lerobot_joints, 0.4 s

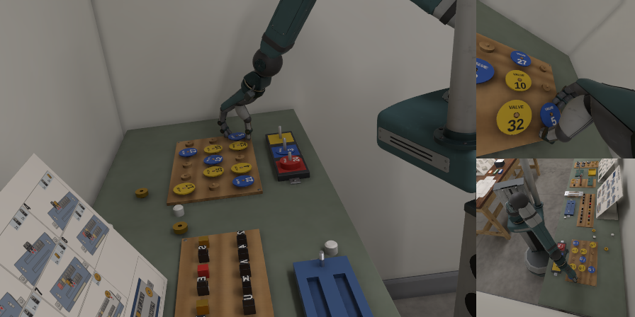R joints -33 43 103 -3 0, 557 338 24, 0 0 -100, 84 54 0, 55, tips 15 11 124, 21 82 125, 4 82 125. Torso joints 683. Base. Camera -568 743 508, 85 -30 -42, -38 -92 -11
{"j1.pos": -32.8, "j2.pos": 43.4, "j3.pos": 103.0, "j4.pos": -3.3, "j5.pos": 0.0, "grip.pos": 57, "thumb_x.pos": 14.8, "thumb_y.pos": 11.5, "thumb_z.pos": 124.3, "index_x.pos": 20.7, "index_y.pos": 81.8, "index_z.pos": 125.1, "middle_x.pos": 3.9, "middle_y.pos": 81.5, "middle_z.pos": 125.3, "t1.pos": 682.8, "forward.pos": 0.0, "left.pos": 0.0, "turn_left.pos": 0.0}

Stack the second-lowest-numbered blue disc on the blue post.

{"j1.pos": -32.9, "j2.pos": 43.6, "j3.pos": 103.0, "j4.pos": -3.6, "j5.pos": 0.1, "grip.pos": 47, "thumb_x.pos": 14.8, "thumb_y.pos": 16.5, "thumb_z.pos": 124.3, "index_x.pos": 20.7, "index_y.pos": 76.8, "index_z.pos": 125.1, "middle_x.pos": 3.9, "middle_y.pos": 76.5, "middle_z.pos": 125.3, "t1.pos": 682.8, "forward.pos": 0.0, "left.pos": 0.0, "turn_left.pos": 0.0}
